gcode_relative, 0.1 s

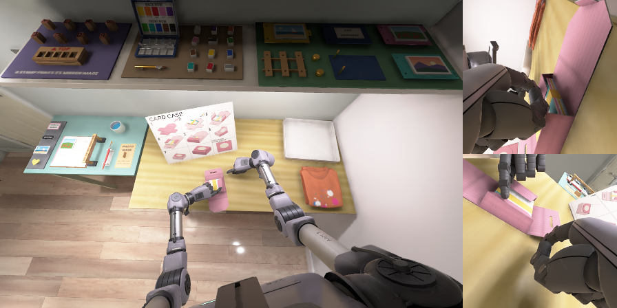R 452 -112 11, 5 17 -98, 23 96 18, 0, tips 33 78 94, 26 110 121, 5 40 64, -11 38 58, -27 36 55. L 396 70 19, 57 -36 -74, 24 93 -27, 0, tips 33 -78 95, 26 -109 122, 5 -40 64, -11 -38 58, -27 -36 55. Base. Camera 215 -13 927, 36 -9 -93, -24 -97 0

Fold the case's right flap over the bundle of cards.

T1 G91 G1 X-19.7 Y3.2 Z-1.3 A-0.6 B0.1 C2.6 S0.0
T2 M100 (index) 0.0 -1.0 0.0
